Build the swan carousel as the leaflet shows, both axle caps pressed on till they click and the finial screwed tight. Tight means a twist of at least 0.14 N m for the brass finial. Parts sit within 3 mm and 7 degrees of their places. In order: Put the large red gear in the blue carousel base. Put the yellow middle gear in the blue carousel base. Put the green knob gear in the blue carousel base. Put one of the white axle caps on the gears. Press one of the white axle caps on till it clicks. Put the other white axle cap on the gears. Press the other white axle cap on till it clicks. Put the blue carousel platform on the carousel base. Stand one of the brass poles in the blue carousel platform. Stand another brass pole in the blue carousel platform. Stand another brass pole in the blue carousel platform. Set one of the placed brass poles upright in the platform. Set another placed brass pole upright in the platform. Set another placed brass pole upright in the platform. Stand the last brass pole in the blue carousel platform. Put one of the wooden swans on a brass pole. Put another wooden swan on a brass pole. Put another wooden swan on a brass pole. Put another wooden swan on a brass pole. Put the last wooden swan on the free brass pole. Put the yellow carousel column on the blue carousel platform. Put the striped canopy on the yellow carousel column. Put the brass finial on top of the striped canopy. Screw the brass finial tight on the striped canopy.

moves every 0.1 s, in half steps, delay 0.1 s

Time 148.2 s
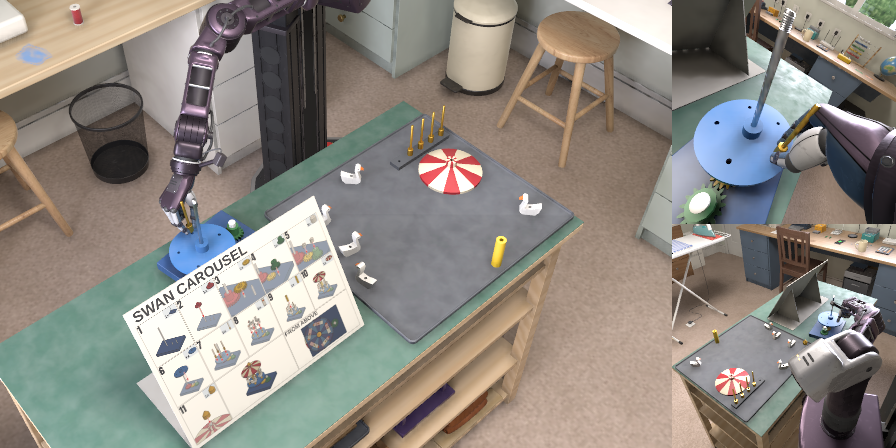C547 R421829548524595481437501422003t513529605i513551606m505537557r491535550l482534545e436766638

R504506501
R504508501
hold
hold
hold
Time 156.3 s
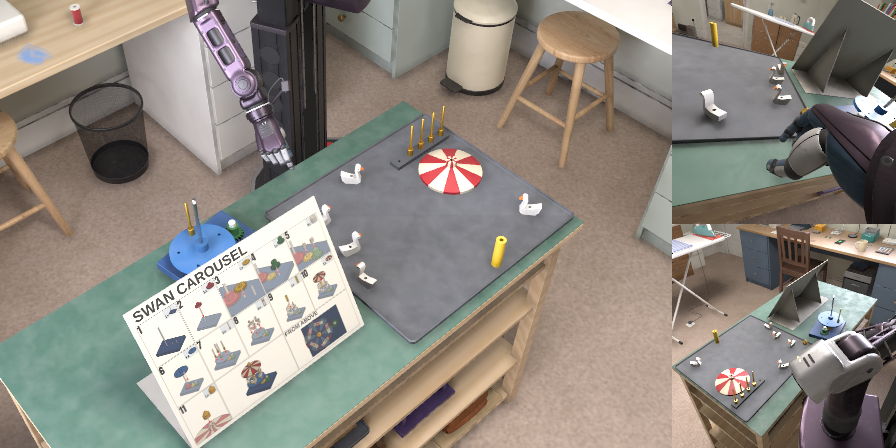C547 R473835607539592505519497402017t513519605i513560605m505537562r492534556l482533550e420752668

R590498532500460502500
R593496529502460502500
R599496528502460502500e531498437
R603494525500460500500e540504431
R608492522500462500500e547502426
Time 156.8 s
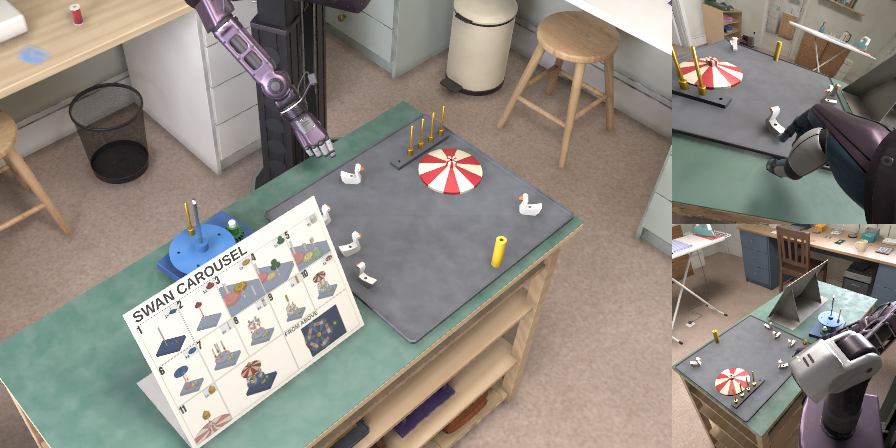C547 R496834615533593518551499414017t513519605i513560605m505537562r492534556l482533550e426750655

R612490519500464500500e560500419
R615488517500470502500e563508423
R617488514500478502500e565520426
R614488509500488500500e561532435
R611488503500494500500e558544442
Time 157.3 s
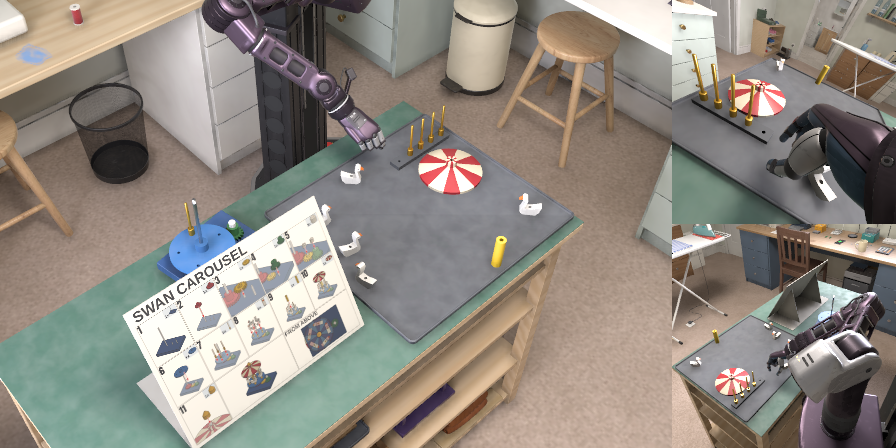C547 R523832619526593526572500430017t513519605i513560605m505537562r492534556l482533550e440752637

R594496502e554544451
R566510506500500500500
R536516507
R515512505
hold
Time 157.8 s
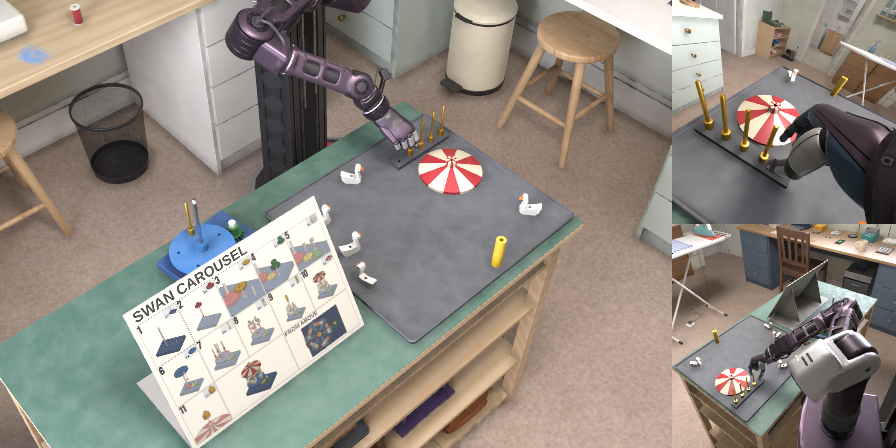C547 R541833620525593527573500431017t513519605i513560605m505537562r492534556l482533550e452761626

hold
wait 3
R498500500
hold
hold
hold
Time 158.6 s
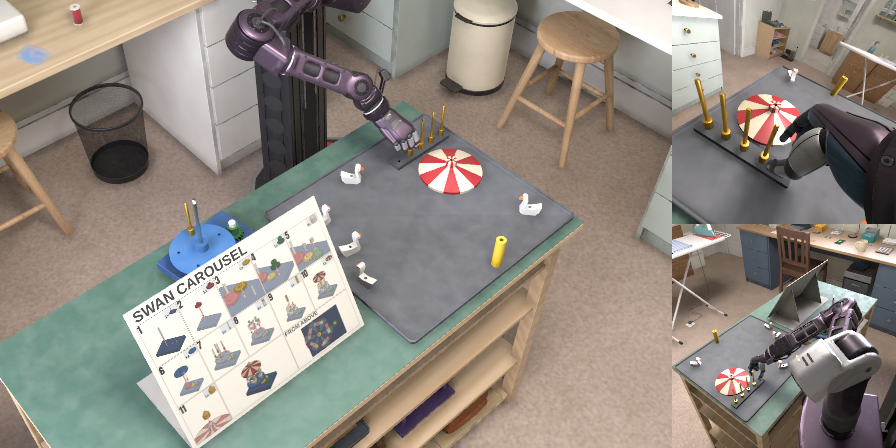C547 R540833620526593527573500431017t513519605i513560605m505537562r492534556l482533550e453761626

R505518507t500502500i500498500
R511536514t500506499i500495499r500500499l500500499
R513542514t499503500i499497500r500499500l501500500
R512534512t500505499i500496499r500500499l500500499
R508524509t500499500i500501500r500500501l501500500
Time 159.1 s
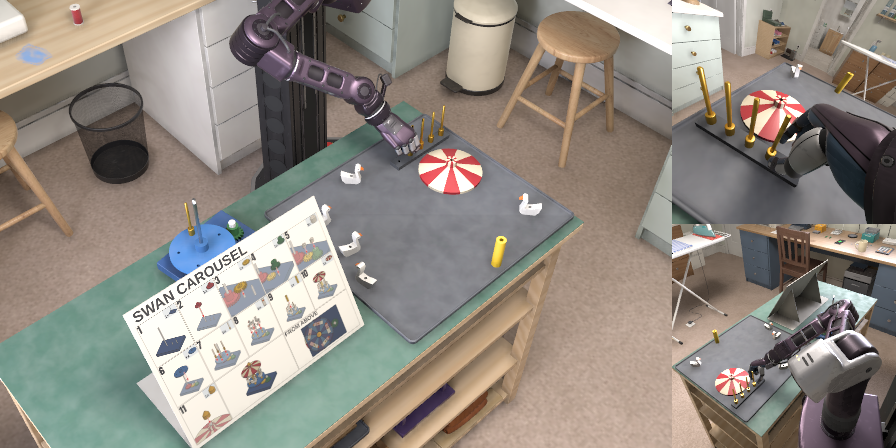C547 R542839622526593527573500431012t513523604i513557605m505537562r492534555l482533550e455764624

R505514507t500499500i500500501
Ri500501500
R502502502
hold
Ri499500500
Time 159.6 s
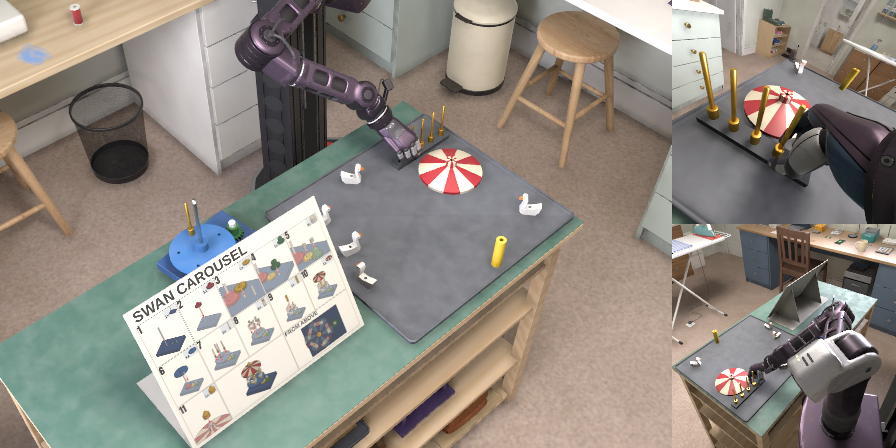C547 R543842623526593527573500431012t513522604i513557605m505537562r492534556l483533550e458766623

hold
Rt500505500i500497500
Ri500496500
hold
Rt500504500i500497500
Rt500504500i500496500
Rt500502500
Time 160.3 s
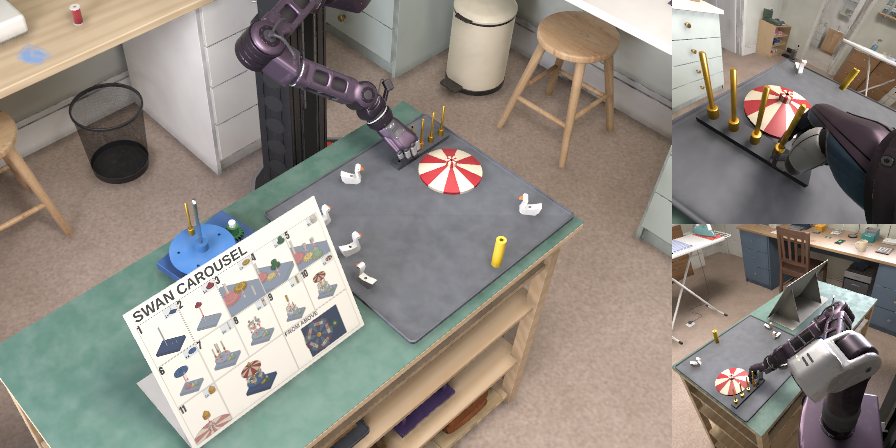C547 R543842623526593527573500431005t513527605i513553605m505537562r492534556l483533550e458766622

Rt500499500
Rt500505498i500497499r500500499
Rt501509497i501494498m500500497r500500497l500500498
R500500502
R500496502i501493498l500500498
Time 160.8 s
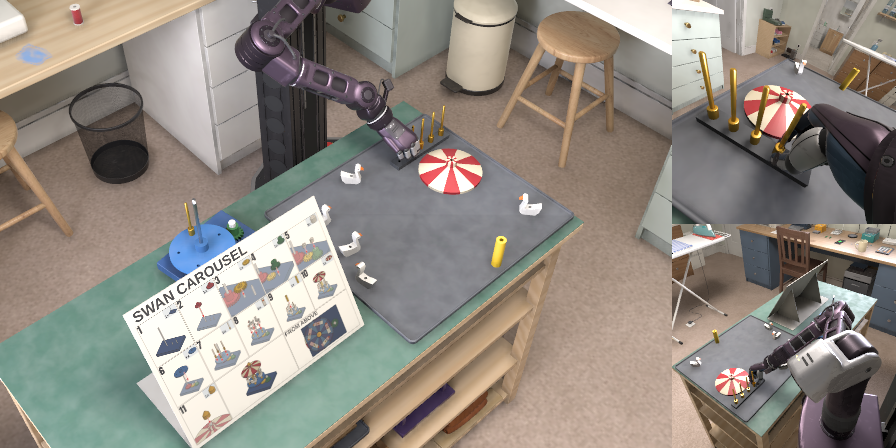C547 R543842623526593527573500431003t513528604i513551605m505537561r492534555l483533549e458766622

R500490502m500500497r500500498l500500498
R500482502r500500498
R500474502m500500497r500500498l501500498
R500474502
Rm500500498r500500498l500501498
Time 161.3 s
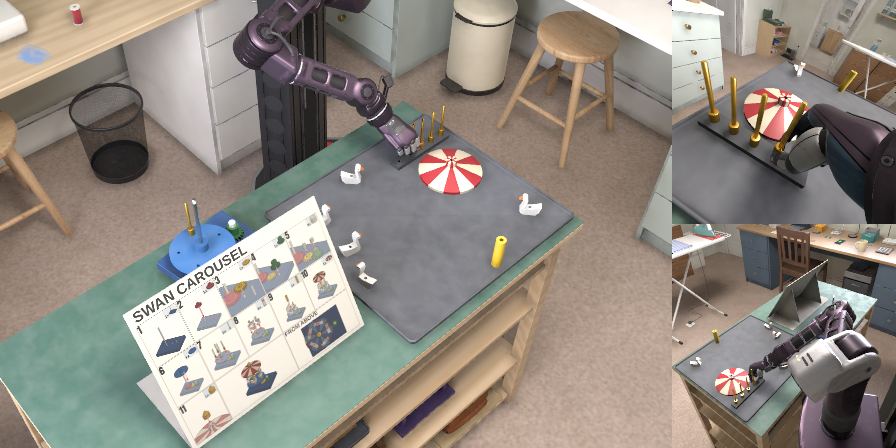C547 R543839623526593527573500431003t513529604i513551605m505537557r492534551l482533546e456765623

hold
hold
R487488484500504500500
R467478468500508500500m500500499r500501499l500501499
R447470445500518498500
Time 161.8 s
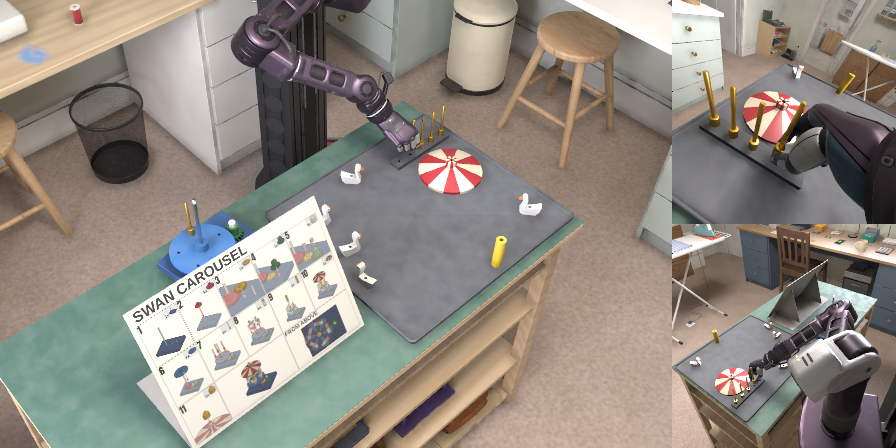C547 R542837622526593527572500431003t513529604i513551605m506537555r492534550l482534544e455764624

R434468431500528498500
R427468424500536498500
R425472427500540500500e456476539
R426476431500540500500
R429482436500540500500
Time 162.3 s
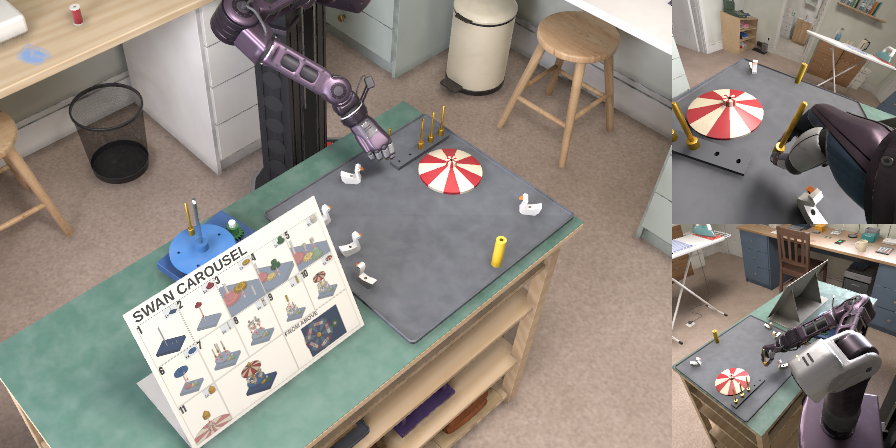C547 R526829605533592520553499415003t513529604i513551605m506537554r492535549l482535544e443756633

R430484440500540498500
R433486446498540498500
R431488448498542500500
R434488452498540500500
R432490452500540500500
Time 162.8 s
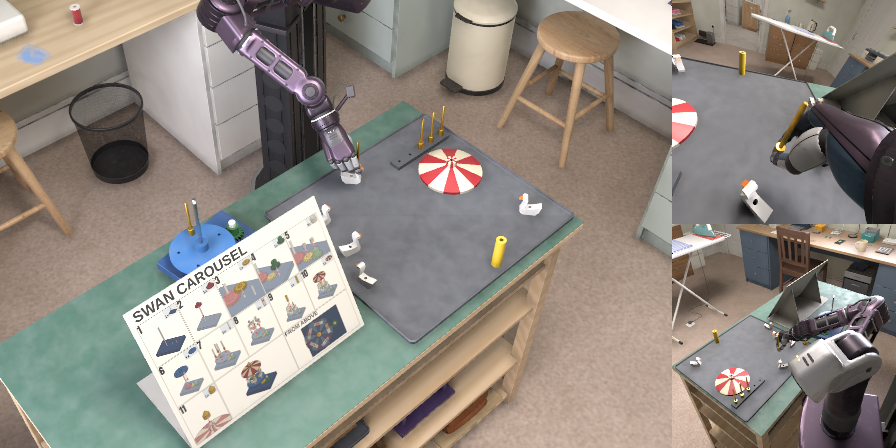C547 R508826589538592507521499402003t513529604i513551605m506537554r492535549l482535544e436754640

R432490454500540500500
R432492454498542500500
R433492456498542500500
R431494456498540500500e490514510
R431494458498540500500
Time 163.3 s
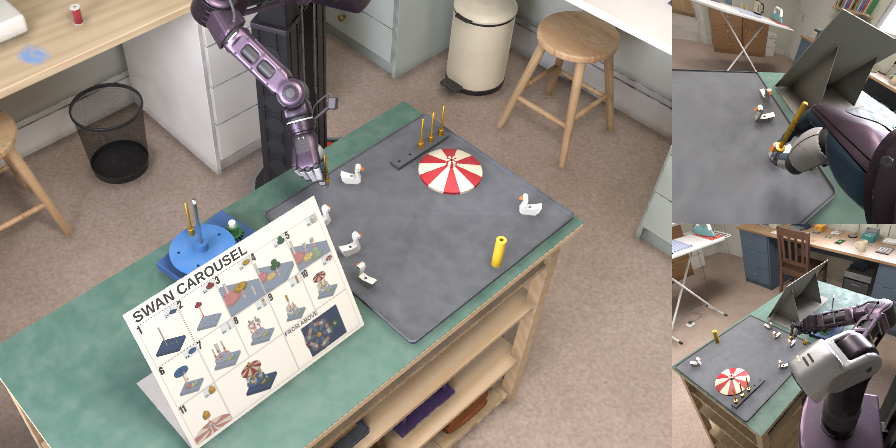C547 R491824577539592493486498401003t513529604i513551605m506537554r492535549l482535544e432754645

R427494459498540500500
R425494459498540500500
R423496458498540500500
R423498458498540500500
R416500455498542500500e504514491
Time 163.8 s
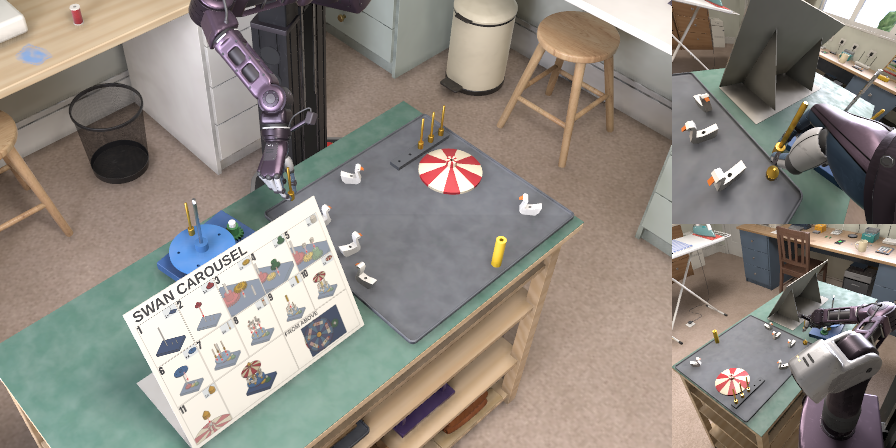C547 R472822566535591479453497412003t513529604i513551605m506537554r492535549l482535544e431756646

R412500456498540500500
R406502455498538500500
R404504457498536500500
R407506461498532502500
R420510466498524502500
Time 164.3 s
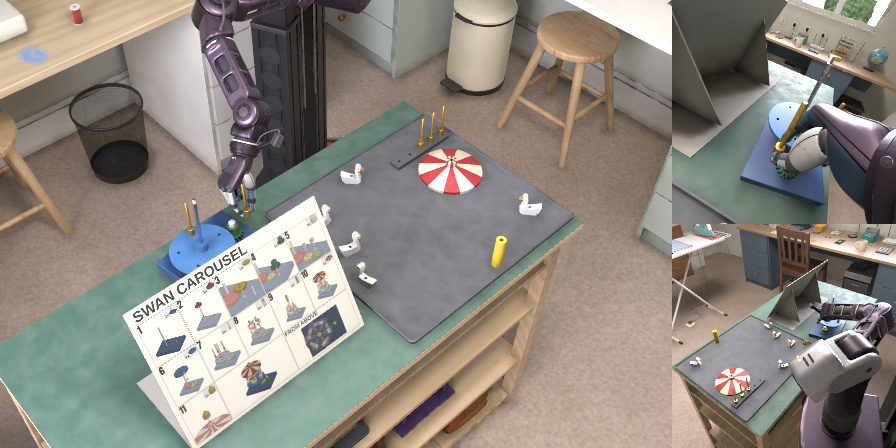C547 R448823554526591468427497432003t513529604i513551605m506537554r492535549l482535544e433758643

R447518478e511524484
R473522489498504502500e508522488
R493516497
hold
R504500501
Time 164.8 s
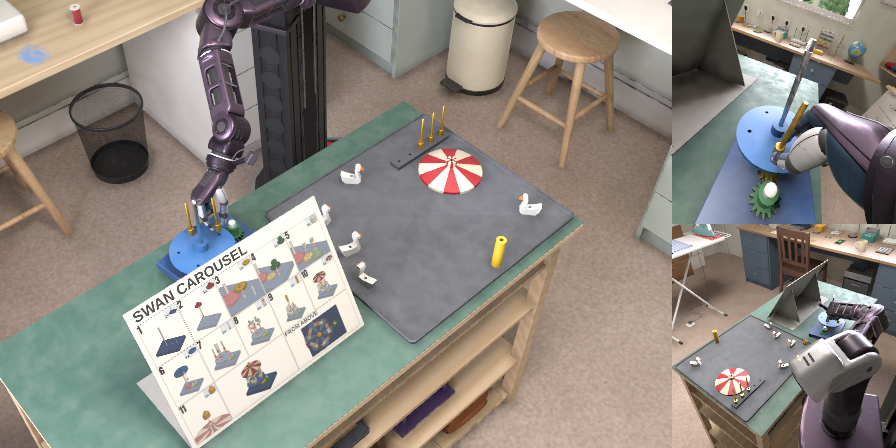C547 R436828548522591465420496440003t513529604i513551605m506537554r492535549l482535544e435762640

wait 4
R504498501
Rt500506499r500501499
hold
hold
hold
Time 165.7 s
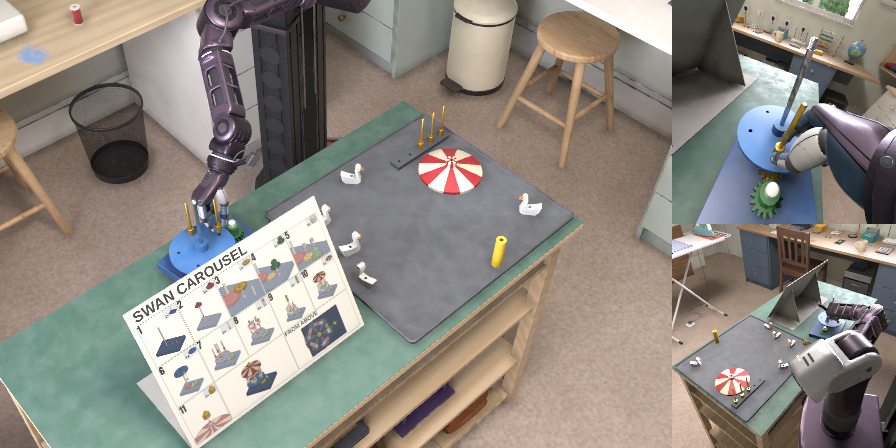C547 R436828548521591465420496440003t513528605i513551605m506537554r492535548l482535544e435762640

R502500500507500497500
R502502498513500493500
R504502497511500496500
R502504500
R502506502
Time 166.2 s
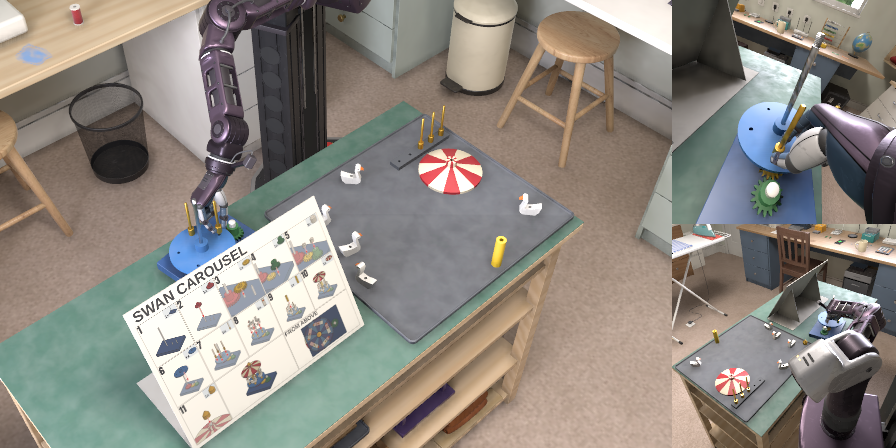C547 R436828548524592470420502440003t512528605i513551605m506537554r492535548l482535544e437762638

R503508504
R502506502
R502502502t501507498
hold
hold
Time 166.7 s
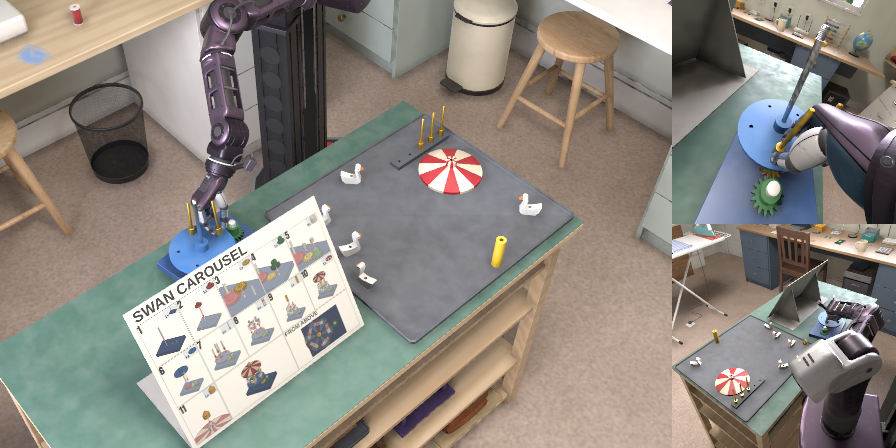C547 R436830548524593471420502440003t513528605i513551605m506537554r492535548l482535544e438762637

R502494502
R502486502
R502484502
R503486504
hold
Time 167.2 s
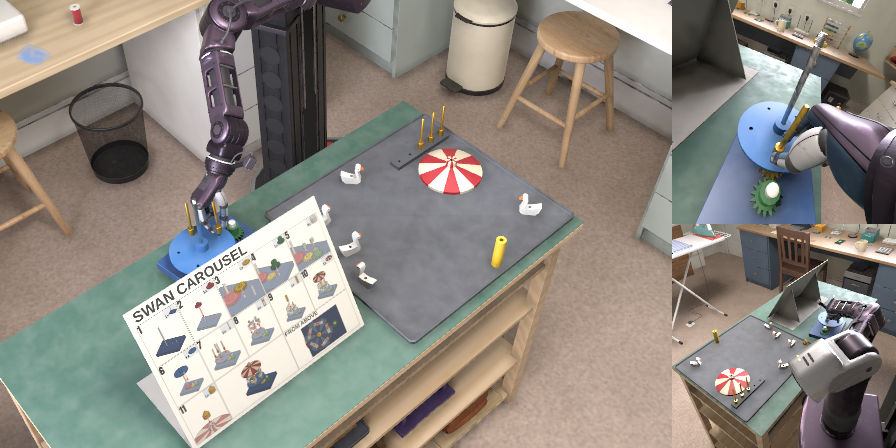C547 R436828548524593471420502440003t513529605i513551605m506537554r492535548l482535544e437761638

R504496501
hold
hold
hold
R502504502500500502500
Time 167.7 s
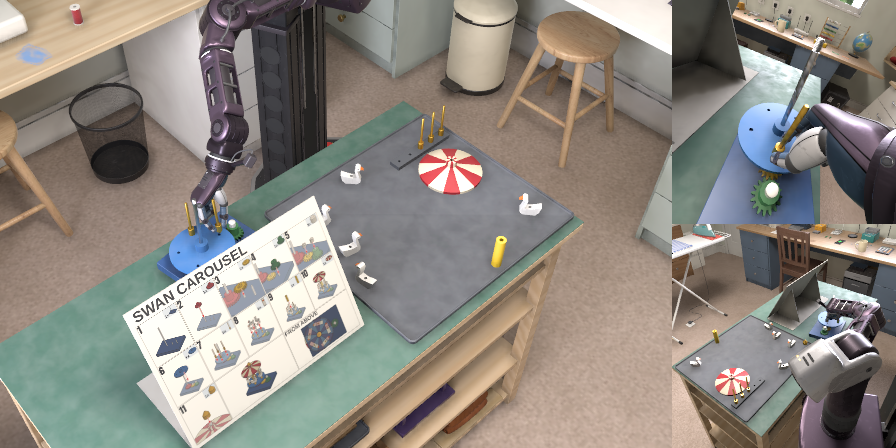C547 R436827548524593471420502440003t513529605i513551605m506537554r492535548l482535544e437761638

R502510502503500504500
R502512502
R502512502
hold
hold
